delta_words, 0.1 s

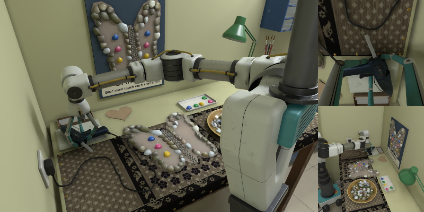R -322 614 738, -5 100 6, -100 -5 5, 61, tips 0 -17 198, 38 21 199, -44 24 199. Base. Camera 645, 0 52 85, 100 0 0

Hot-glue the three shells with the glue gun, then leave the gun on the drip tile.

R near 1 tipaway 0 close 14t500502500i499500500m504497500 B500500500
